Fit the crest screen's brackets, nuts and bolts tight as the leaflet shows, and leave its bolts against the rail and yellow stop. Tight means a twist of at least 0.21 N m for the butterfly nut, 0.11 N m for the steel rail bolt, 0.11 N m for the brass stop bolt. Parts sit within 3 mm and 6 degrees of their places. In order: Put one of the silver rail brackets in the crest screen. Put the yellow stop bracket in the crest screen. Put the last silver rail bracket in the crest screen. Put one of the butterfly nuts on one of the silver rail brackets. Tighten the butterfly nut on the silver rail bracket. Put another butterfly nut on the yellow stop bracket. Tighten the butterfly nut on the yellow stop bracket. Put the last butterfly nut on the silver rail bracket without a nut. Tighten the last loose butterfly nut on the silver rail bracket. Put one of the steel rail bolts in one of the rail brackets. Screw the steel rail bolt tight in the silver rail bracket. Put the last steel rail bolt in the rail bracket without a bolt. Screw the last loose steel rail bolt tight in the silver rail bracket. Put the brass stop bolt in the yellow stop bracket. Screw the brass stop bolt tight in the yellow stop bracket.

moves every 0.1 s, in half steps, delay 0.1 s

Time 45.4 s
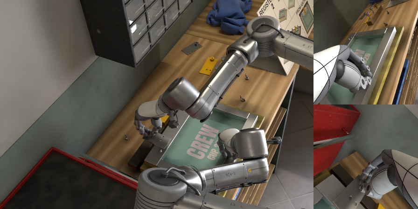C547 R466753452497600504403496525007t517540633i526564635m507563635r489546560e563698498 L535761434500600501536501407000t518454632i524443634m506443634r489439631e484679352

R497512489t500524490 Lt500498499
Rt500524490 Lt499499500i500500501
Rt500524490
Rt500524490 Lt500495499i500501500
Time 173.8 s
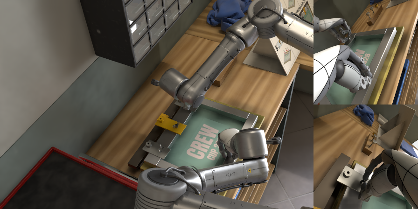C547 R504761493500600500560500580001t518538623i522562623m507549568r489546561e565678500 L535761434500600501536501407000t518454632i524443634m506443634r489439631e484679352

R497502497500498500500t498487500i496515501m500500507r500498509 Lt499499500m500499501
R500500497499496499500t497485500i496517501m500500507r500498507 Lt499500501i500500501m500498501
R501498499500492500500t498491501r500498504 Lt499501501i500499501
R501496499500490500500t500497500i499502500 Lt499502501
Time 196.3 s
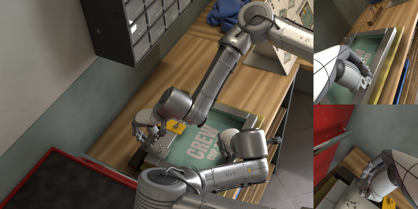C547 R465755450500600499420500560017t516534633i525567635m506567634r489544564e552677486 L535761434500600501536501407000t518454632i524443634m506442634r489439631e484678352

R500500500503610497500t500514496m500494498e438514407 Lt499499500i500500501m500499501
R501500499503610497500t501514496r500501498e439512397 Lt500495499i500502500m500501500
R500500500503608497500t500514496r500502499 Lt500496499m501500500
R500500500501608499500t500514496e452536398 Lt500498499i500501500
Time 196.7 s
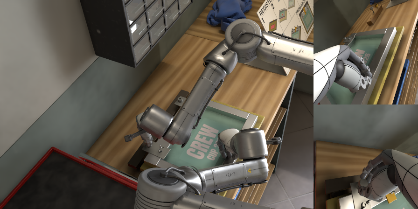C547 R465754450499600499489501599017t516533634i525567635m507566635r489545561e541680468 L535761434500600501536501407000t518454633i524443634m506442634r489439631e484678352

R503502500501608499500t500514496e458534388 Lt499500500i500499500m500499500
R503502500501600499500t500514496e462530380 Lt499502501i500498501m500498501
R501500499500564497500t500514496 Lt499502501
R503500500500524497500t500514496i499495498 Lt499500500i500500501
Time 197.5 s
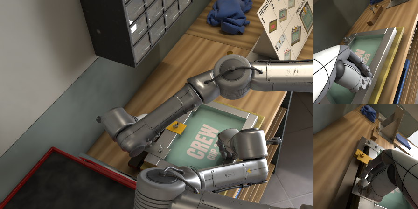C547 R465755450500600500563500578017t516534634i526567635m507567635r489547561e534686446 L535761434500600501536501407000t518454633i524444634m507442634r489439631e484678352

Rt499508498 Lt499503501m500498501
Rt499508498m500496499 Lt499504501i501497501
Rt499508498
R504500501t499508498
Rt499508498 Lt499501501i500499501m500499501
Rt499509498 Lt500497499i500501500m500500501
Rt499509498 Lt500496499
Rt499509498 Lt500497499
R504500501500498500500t499505498i500498499m500498499 Lt499499500i500499500
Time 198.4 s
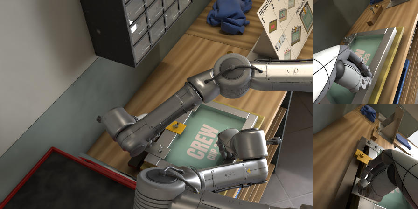C547 R465754450500600500563500578017t516534634i525567635m507567635r489547561e534686447 L535761434500600501536501407000t518454632i524444634m507442634r489439631e484678352

R504500501500492500500t500501500i500499500m500499500 Lt499501501m500499501
R504500501500472500500t500499500i500501500m500501500 Li500498501m500498501
R501500501500438500500
R503500503500414500500t500499500i500501500m500502500 Lt499502501
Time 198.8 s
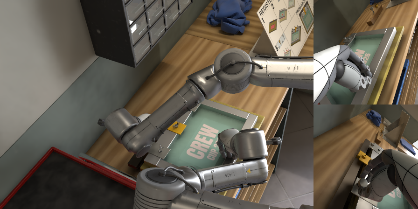C547 R465755450500600501542499591020t515532634i526569635m507568635r489547561e536683454 L535761434500600501536501407000t518453633i524443634m506442634r489439631e484678352

R503500503499406499500i500502500e530460583 Lt499503501
R501500501497404500500t500498500i500503500m500503500 Lt499504501i500498501
R501500501497402500500i500502500m500502500
R503502500499402501500e545478578 Lt499504501m500498501
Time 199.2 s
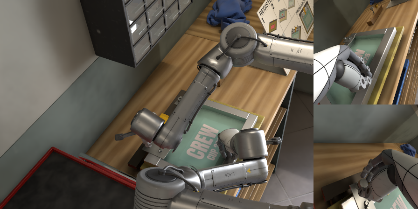C547 R465755450501600501472500596025t515530634i526571635m507570635r489547561e543675472 L535761434500600501536501407000t518454633i524443634m506442634r489439631e484678352

R501498501499404501500m500502500r500498505 Li501497501
R501498501497404500500r500497507e552486574 Lt499502501i501498501
R500496503497402500500i500501500r500497507 Lt499499500i500499500m500499500
R501498501497402500500r500499506e552496562 Lt500497499i500501500
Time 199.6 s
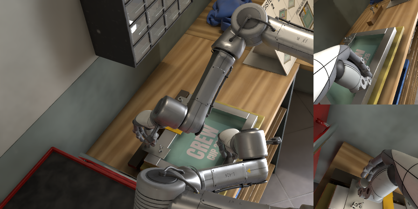C547 R466755450501600501415500553026t515530634i526571635m507572635r489544567e553671487 L535761434500600501536501407000t518455633i524443634m506442634r489439631e484678352

R500500503497404500500 Lt500498499
R500498503496404502500e533484535 Lt500496499m500501500
R500498503497402500500r500500501 Lt500493498i500503499
R499498501497412500500e490430469 Lt500492498m500502500
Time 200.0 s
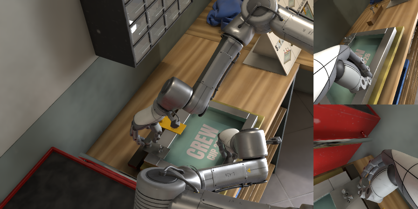C547 R466755450502600502401502483027t515530634i526572635m507573635r489543571e560666494 L535761434500600501536501407000t518455633i524444634m506442634r489439631e484678352

R496496502496434502500e479442457 Lt500493498m500501500
R492492503497452503500e491494486 Lt500495499i499501500
R497496500499458501500e504558522 Lt499498499i499500500m500499500
R503500500500460500500e511588536 Lt499500500m500498500
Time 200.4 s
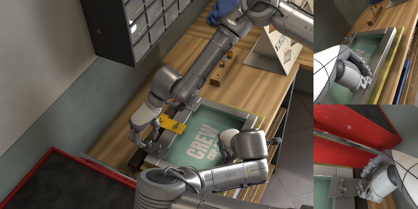C547 R465755450500600500415500448027t515530634i526572635m507573635r489543571e558660490 L535761434500600501536501407000t518454633i524443634m506443634r489439631e484678352

R504500501500474500500 Lt499502501i500499501m500498501
R501498501500490500500 Lt499501501
Lt500497499i500501500m500500501
Lt500498499
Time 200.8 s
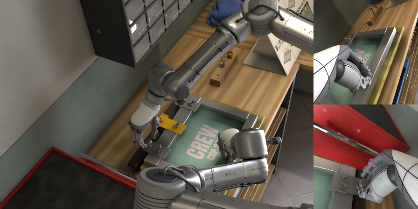C547 R466755450500600500424500435027t515530634i526572635m507572635r489543571e560671495 L535761434500600501536501407000t518454633i524444634m506442634r489439631e484678352

Lt499500500i500499500m500499500
Lt499501501m500499501
R500500500 Lt499499500
R499500499 Lt500496499i500501500m500500501
Lt500497499
Lt500497499
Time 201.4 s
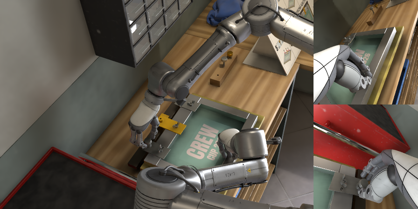C547 R465755450500600500424500435027t515530634i526572635m507572635r489543571e560671495 L535761434500600501536501407000t518454632i524443634m506442634r489439631e484678352

Lt500498499
Lt499499500i500499500
R501498501500502500500t501503500i500498500m500497500 Lt499499500
R501498501500504500500t501505500i500496500m500495500 Lt500498500i500500501
R500500500500510500500 Lt500496499i500501500
R500500500500520500500t500499500i500496500m500496500 Lt500496499i500502500
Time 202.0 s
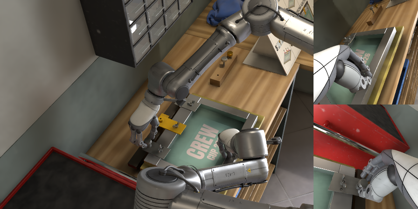C547 R465755450500600500423500437021t515532634i526570635m507569635r489543571e560670495 L535761434500600501536501407000t518454632i524444634m506443634r489439631e484678352

R499500499500532500500t500503499i499500500m500499499 Lt500497499i501500500m500499500
R500500500500542500500t501509497i499498499m500497498r500500498e496468486 Lt499500500i500499500m500498500
R503500497500548500500t502516495i499495498m500495497r500500497e506508508 Lt499501501i500498501m500498501
R504500496500550500500t501516495i500494498m500495498r500500497e514548526
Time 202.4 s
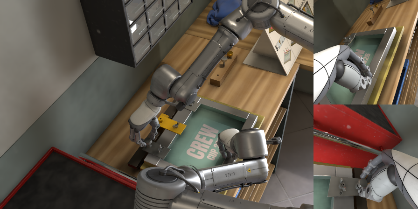C547 R465755450500600500411501454019t516532634i525568635m507567634r489543571e559664492 L535761434500600501536501407000t518454632i524443634m506442634r489439631e484678352

R501500499500560500500t501514496r500500497 Lt500498499i500501500
R500500497499582501500t501513496r500500497 Lt500497499
R498500496500602503500t501513496m500495498r500500497 Lt499500500i500499500
R498500496501608501500t501513496r500501497e456526456 Lt499499500
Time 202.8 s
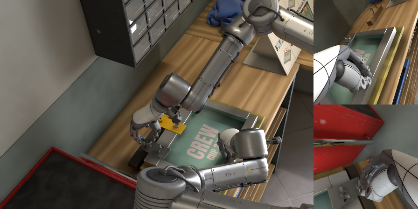C547 R465755451501600500400501500017t516534633i526568635m507566634r489543567e561673496 L535761434500600501536501407000t518454632i524444634m506442634r489439631e484678352

R498500496500610500500t501514496r500501497 Lt500498499i500500501m500499500
R497498497501610499500t501514496r500501497e436510421 Lt500496499i500501500
R497500497501608499500t501514496r500501497 Lt500495499i500502500m500501500
R500500497503608497500t501515496m500497499e438512404 Lt500494498
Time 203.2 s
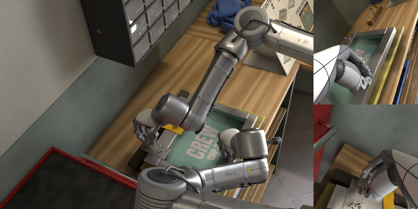C547 R465755450500600499431501572017t516533634i526567634m507565634r489544563e551677485 L535761434500600501536501407000t518455632i524444634m506442634r489439631e484678352

R499500499503610497500t501516496r500501499 Lt500495499
R499500499503610497500t501515496i499496499r500502499e446526393 Lt500498499i500501500m500499500
R499500499501608499500t501516495 Lt499500500i500499500
R500500500501604499500t501515496 Lt499501501m500498501
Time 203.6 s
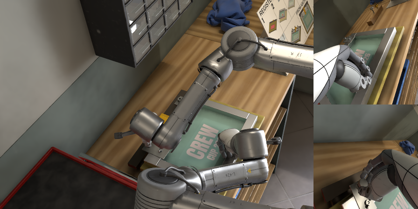C547 R465755450500600500515501599017t516533634i526567635m507566634r489546560e538683461 L535761434500600501536501407000t518454632i524444634m506442634r489439631e484678352

R500500500501592499500t501515495m500495498e469530384 Lt499502501i500498501
R501500501500554497500t501514496 Lt500498499i500501500m500500501
R503500500t501514496 Lt500497499
R504500501500502500500t501513496 Lt500498499
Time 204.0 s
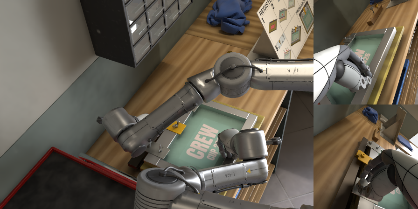C547 R465755450500600500562500578017t516535634i526568635m507567635r489547560e534686446 L535761434500600501536501407000t518454632i524443634m506442634r489439631e484678352

Rt501513496 Lt500497499
R504500501499500499500t501513496 Lt500497499
Rt501513496 Lt500496499
Rt501513496 Lt500496499i500501500
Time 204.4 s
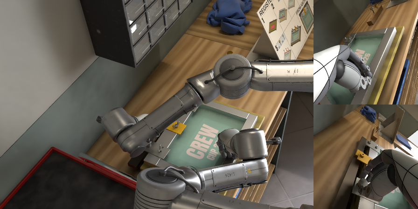C547 R465755450500600501562500578017t516534634i526568635m507567635r489547560e534686446 L535761434500600501536501407000t518454632i524443634m506442634r489439631e484678352

Rt500509497i499496499m500495498 Lt500496499
R504500501499494499500t500503500i500499500m500499500 Lt500496499
R504500501499482499500t500499500i500501500m500501500 Lt500497499
R501500501499450499500 Lt500498499m500499500
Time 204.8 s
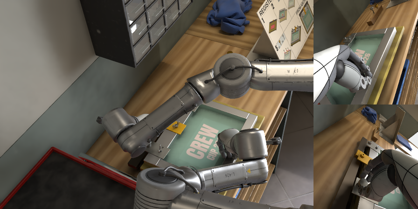C547 R465754450500600501558499582019t516533634i526568635m507568635r489547560e534685448 L535761434500600501536501407000t518454632i524443634m506442634r489439631e484678352

R501502501499418499500i500501500m500501500 Lt499498500
R504502501497404500500t500499500i500501500m500501500e530454589 Lt499499500i500500501
R504500501497404500500t500498500i500502500m500502500 Lt500496499i500501500
R504498501499404499500i500501500 Lt500496499
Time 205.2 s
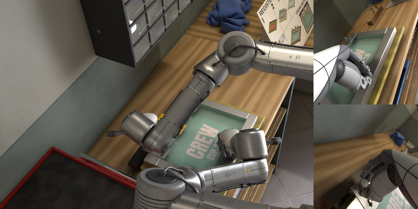C547 R465755450500600501496499600022t515531634i526570635m507570635r489547560e540676466 L535761434500600501536501407000t518454633i524444634m506442634r489439631e484678352

R503500500499402499500m500501500e543476578 Lt500497499
R503500500497402500500t500499500r500499503 Lt499499499i499500500
R503500503497404500500i500501500m500501500r500499505e550486577 Lt499499500
R503500503497404500500t500499500r500499506 Lt499499500
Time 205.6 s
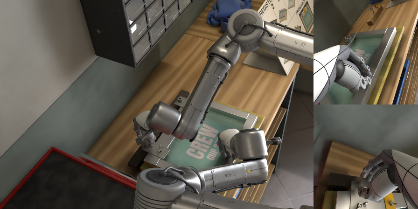C547 R465755450501600501430499572024t515530634i526570635m507571635r489546563e550671482 L535761434500600501536501407000t518454632i524444634m506442634r489439631e484678352

R501500501497402500500i500502500r500499506e552496565 Lt500495499i500502500m500501501
R501502501497402500500t500499500r500499505 Lt500492497i500504499m500502500
R500498503497404500500r500498504e538490539 Lt500493498i500503499m500501500
R500498503497404500500r500498503 Lt500495498i500502499
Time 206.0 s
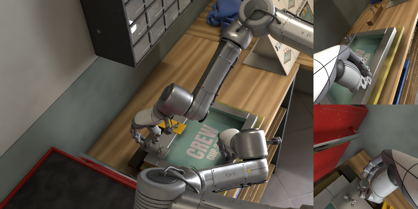C547 R466755450501600501401501516026t515530634i526572635m507572635r489545569e557670492 L535761434500600501536501407000t518454632i524444634m506443634r489439631e484678352

R500500500496408499500e496436478 Lt500498499i500500501m500498500
R497498503496428502500e479428454 Lt499500501i500499501m500498501
R493490505497448503500e484474475
R496494502499458501500e499544516 Lt500498499i500499500
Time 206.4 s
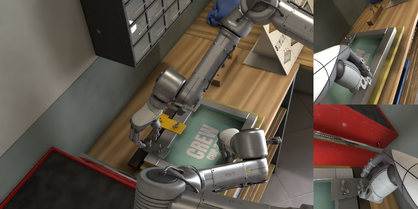C547 R465755450500600501410500457027t515529634i526572635m507572635r489543571e558659490 L535761434500600501536501407000t518454633i524444634m506442634r489439631e484678352

R501500499499458499500e511588536 Lt499500500i500499500
R503502503500468500500 Lt499502500
R501498501500484500500 Lt499501501
Lt500498499i500500501
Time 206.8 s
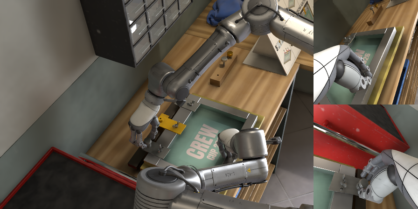C547 R465755450500600500424500435027t515529634i526572635m507572635r489543571e560670494 L535761434500600501536501407000t518454632i524444634m506442634r489439631e484678352

Lt500495499i500501500m501500500
Ri500501500 Lt500496499
R501500501500502500500t500503500i500498500m500497500 Lt500496499
R501500501500506500500t501504500i500496500m500496500 Lt500498499
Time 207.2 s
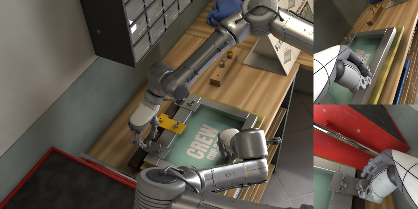C547 R465755450500600500424500435026t515530634i526572635m507572635r489543571e560671494 L535761434500600501536501407000t518454632i524443634m507442634r489439631e484678352

R501500499500512500500m500496500 Lt499500500i500499501m499499501
R501500499500520500500t500501500i500496500m500496500
R500500500500532500500i500501500m500501500e493462483 Lt499499500
R500500500501544499500t500506499i499499500m500498499r500500499e497474492 Lt500498499i500499500
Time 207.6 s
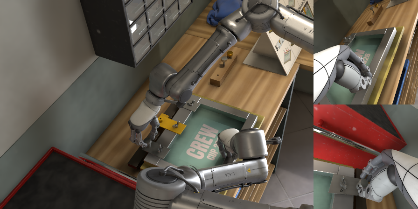C547 R465755450500600500415500448020t515531634i526568635m507568635r489543571e559665492 L535761434500600501536501407000t518455632i524444634m506443634r489439631e484678352

R503500497500548500500t501512497i499496499m500496498r500500497e509516514 Lt500498500
R503502497499550501500t501515495i499494498m500493497e516552527 Lt499499500
R501502499500564500500t501514496r500500497 Lt500496499i500501500
R501500499500586500500t501514496i499494498m499492497r500500497 Lt500494498i500503499m500501500
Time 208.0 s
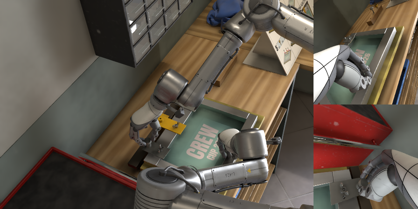C547 R465755450501600500401501485017t516534633i525568635m507567634r489543568e561671496 L535761434500600501536501407000t518454632i524443634m506442634r489439631e484678352

R500500497501602501500t501514497r500500497 Lt500494498
R500500497501608501500t501513497r500500497e455526454 Lt500495499i500502500
R499500499501608501500t501514496m500493498r500501497 Lt500496499m500499500
R499500499503608500500t501514495m500494498r500501497e438512423 Lt500496499i500501500
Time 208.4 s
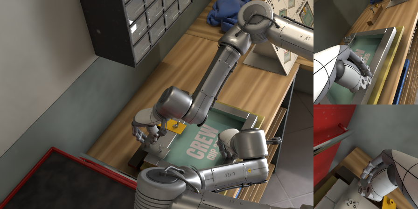C547 R465755450500600499414500550017t516534634i525567635m506566634r489543565e557676492 L535761434500600501536501407000t518454632i524443634m506443634r489439631e484678352

R500500500501610499500t501515495r500501497 Lt499499499
R501502499501610499500t501515495r500501498e438516404 Lt499500500i500499500m501499501
R501500499503610497500t501515495 Lt499501501i500499501
R500500500503608497500t501515495r500502499e449528395 Lt500497500i500500501
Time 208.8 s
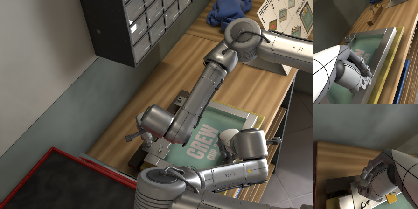C547 R465755450499600499487501599017t516533634i525567634m506566634r489545561e542680471 L535761434500600501536501407000t518454632i524443634m507442634r489439631e484678352

R500500500501606499500t501515496 Lt500494498i499503499m500501500
R503500500500604497500t501515496e460534386 Lt500496499i500501500m499500500
R503502500500588497500t500515496 Lt499500500i500499500m500499500
R504500498501550499500t500515496 Lt499502501i500499501m500498501
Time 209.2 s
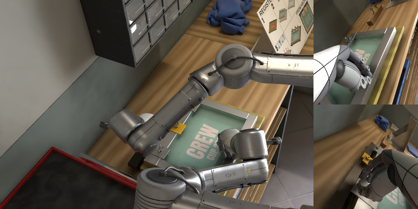C547 R465755450499600500557500582016t516534634i525567634m506567635r489546561e535686450 L535761434500600501536501407000t518453632i524443634m506443634r489439631e484678352

Rt500514496e492504461 Lt499503501i500498501
R504500501499502499500t500514496e496498480 Lm500498501
Rt499511497i500496499m501495498e498498485 Lt499504501
Rt499509497i500497499m501496498
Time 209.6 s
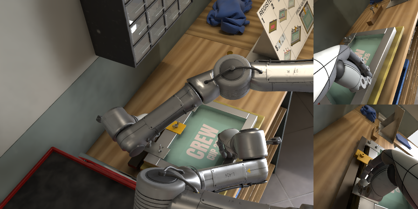C547 R465755450500600500563500578017t516534634i525567635m506567635r489546561e534686446 L535761434500600501536501407000t518454633i524443634m506442634r489439631e484678352

Rt499509497
R503500500500498500500t499506498i499498499m500497499 Lt499501501i500499501
R503500500500494500500t500502500i500499500m500499500 Lt500498499i500500501m500499500
R503500500500478500500t500499500i499500500m499500500 Lt500497499i500501500
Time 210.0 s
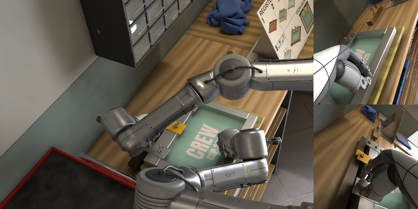C547 R465755450500600500561500579018t516534634i526568635m507567635r489546561e534686446 L535761434500600501536501407000t518454633i524444634m506442634r489439631e484678353

R501500501500444500500i500501500m500501500 Lt500499500i500499500
R503500503500416500500t500499500m500501500 Lt500498500i500499500
R503500503499406499500t500499500i500501500m500501500 Lt500497499
R501500501497404500500t500498500i500502500m500502500 Lt500495498i500502499m500501500
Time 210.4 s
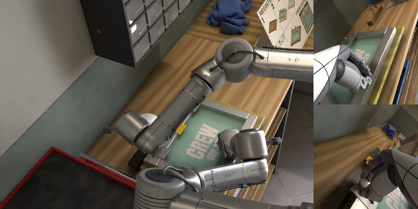C547 R465755450500600501512499599021t516532634i526569635m507569635r489546561e538680463 L535761434500600501536501407000t518454632i524443634m506441634r489439631e484678352

R501500501497404500500e538460580 Lt500496499i500502500
R503500500497404500500i500501500 Lt500494498
R501498501499404501500t500499500m500501500r500498504 Lt500492497i499504499m500501500
R503500503499402501500m500501500r500498506e550486577 Lt500493498i499503499
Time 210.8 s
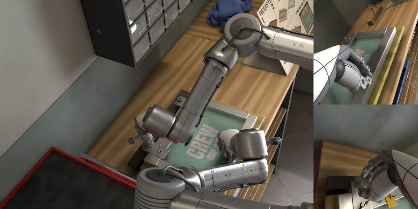C547 R465755450500600501443499582024t515530634i526571635m507571635r489546561e547673479 L535761434500600501536501407000t518454632i524444634m506442634r489439631e484678352

R501500501497402500500i500501500m500501500r500498506 Lt500495499i500501500
R500498503497404500500t500499500r500499506e550492561 Lt500497499m500499500
R500500503497404500500 Lt499499500i500500501m500499501
R500498503497404500500r500500503e536484538 Lt499501500i500499500m500498501
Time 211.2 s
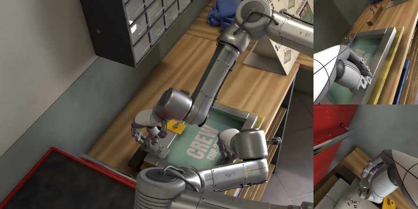C547 R465755450501600501405500532026t515530634i526571635m507572635r489544568e555671490 L535761434500600501536501407000t518454632i524444634m506442634r489439631e484678352

R500496503497404500500r500500502 Lt499502501i500498501
R500498503497410500500 Lt499502501
R497498503496430502500 Lt499501501
R493494505497450503500i500500501e483470471 Lt499499500i500499501
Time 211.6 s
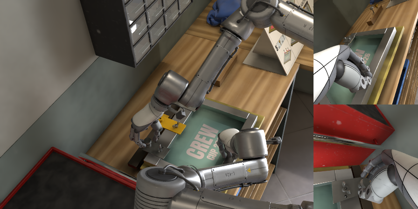C547 R466755450501600501408501460027t515529634i526572635m507572635r489544571e558660491 L535761434500600501536501407000t518454633i524444634m506442634r489439631e484678352

R495496503499460501500e497530503 Lt499500500
R501498499499458499500e507576528 Lt499501501i500498501
R503498500499468499500 Lt499502501
R501500501500486500500e502540510 Lt499503501i501497501m500498501
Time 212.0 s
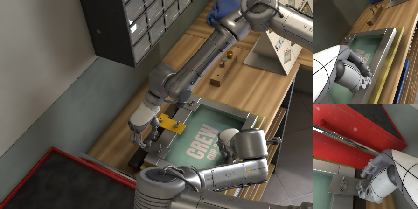C547 R465755450500600500422500437026t515529634i526572636m507572635r489544571e559666493 L535761434500600501536501407000t518454633i524444634m506442634r489439631e484678352

hold
Lt499504501
R500498500500500500500
Lt499503501
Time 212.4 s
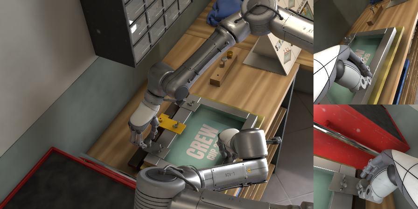C547 R465755450500600500424500435026t515529634i526572636m507572635r489544571e560671495 L535761434500600501536501407000t518455633i524444634m506442634r489439631e484678353

Rt500501500i500497499m500498500 Lt499500500i500499500m500499500
R500498500500504500500t501504500i500494499m500495500 Lt500499500
R500498500500508500500i500495500 Lt500498499i500500501
R500500500500516500500m500496500 Lt500495498i500502499m500501500
R500500500500526500500i500501500m500500499 Lt500490497i499505499m500503500
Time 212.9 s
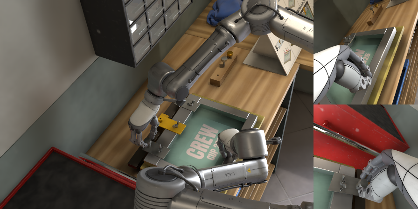C547 R465755450500600500421500438020t515531634i526567635m507568635r489544571e559668494 L535761434500600501536501407000t518455632i524444634m506441634r489439631e484678353

R501500499501538499500t500508498i499498499m500497499r500500498 Lt500490497
R504502498501546499500t501514496i499494498m500495498r500500497e501494501 Lt501489496
R504502496500550500500t501514496i499493498m500495498r500500497e516548527 Lt500492497i499503499
R501502499499554501500t501514496i499492497m500493497r500500497 Lt500497499i500501499m500498500
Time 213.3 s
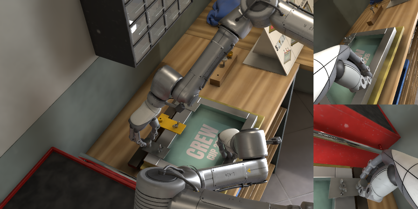C547 R465755450501600501407502464017t516533634i526567635m507567635r489544569e560667495 L535761434500600501536501407000t518453632i524444634m506444634r489439631e484678352

R501502499500572503500t501513496r500500497 Lt499500500i500499500m500497501
R500500497500594503500t501513496i499493498r500500497 Lt499501501i500498501
R500500497499608501500t501513496r500500497e466538467 Lt499501501i500499501
R500500497500610500500t501514496r500501497 Lt499498500i500501501m500499501
